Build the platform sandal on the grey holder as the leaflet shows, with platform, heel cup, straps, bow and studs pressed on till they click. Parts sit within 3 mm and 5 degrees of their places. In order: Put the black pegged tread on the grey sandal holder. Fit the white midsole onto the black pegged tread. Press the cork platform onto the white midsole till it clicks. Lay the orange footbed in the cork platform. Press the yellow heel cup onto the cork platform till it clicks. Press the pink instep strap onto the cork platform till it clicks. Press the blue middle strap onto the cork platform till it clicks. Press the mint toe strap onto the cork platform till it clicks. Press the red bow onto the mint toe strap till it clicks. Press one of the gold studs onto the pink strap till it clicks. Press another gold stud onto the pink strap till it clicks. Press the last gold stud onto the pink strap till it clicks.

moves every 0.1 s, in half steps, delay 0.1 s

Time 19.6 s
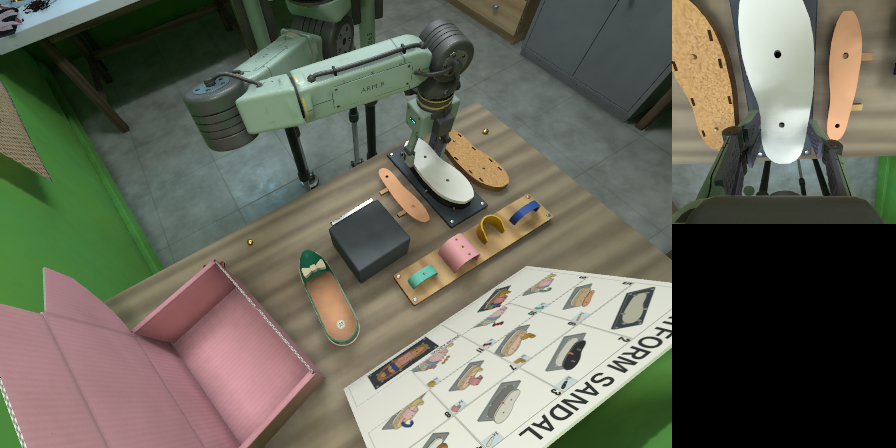C561 R537641370500600500411500455057e449583349

R500506500
R500512500
R500518500
R500518500
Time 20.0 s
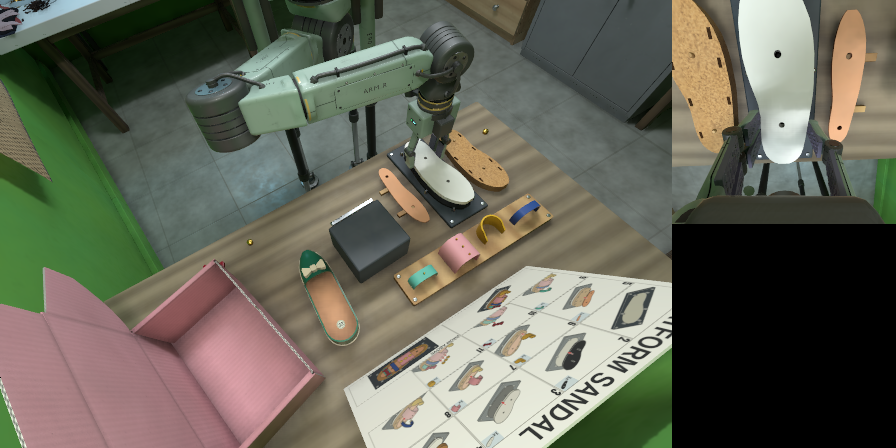C561 R537643370499600500411499454057e450584349

R500514500e496502499
R500510500e498498501
R500506500
hold
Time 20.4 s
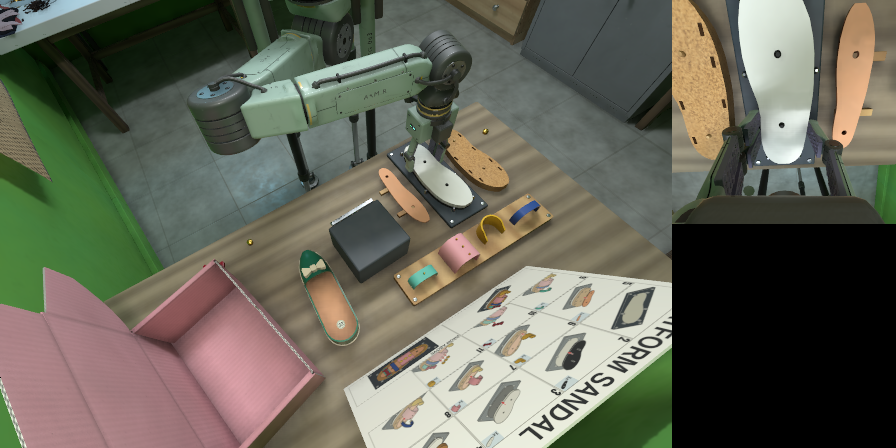C561 R537646370500600500411499454057e450584348

hold
hold
R500502500500500500510
hold
